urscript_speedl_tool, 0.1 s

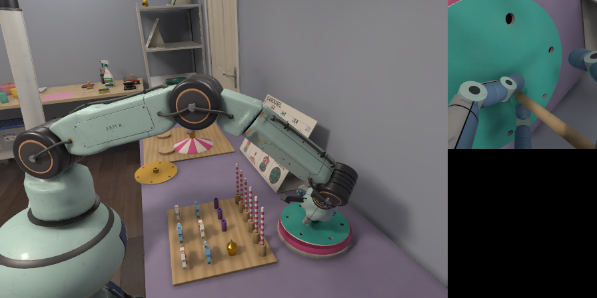R 227 546 689, 0 79 61, 64 -47 61, 48, tips 0 -6 146, 52 30 147, -26 16 149. Base. Camera 616, -2 42 91, 100 5 0

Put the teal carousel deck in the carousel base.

speedl(in_tool([-0.002, -0.005, -0.003, 0.07, 0.08, -0.14]), a=5)
rq_move(195)
set_thumb([0.000, 0.000, 0.000])
set_index([0.000, 0.000, 0.000])
set_middle([0.000, 0.000, 0.000])
set_base([0.000, 0.000, 0.00])
